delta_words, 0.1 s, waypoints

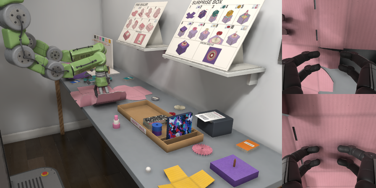R -241 534 1437, 1 100 0, -48 0 88, 41, tips 18 -29 129, 18 28 128, -18 28 129, -18 -30 129. L -256 508 1641, 11 97 -21, -45 23 86, 46, tips 19 33 132, 18 -29 131, -18 -29 130, -18 32 132. Base. Camera 533, 0 33 95, 100 -1 0

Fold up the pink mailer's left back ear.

R left 2 down 22 near 2 tipnear 1 ccw 1 tipleft 1 open 3t500500504i500503504m500503504r500502504 L right 10 up 20 near 20 ccw 1 close 21t500490496i500513495m500512495r500484494 B500500500
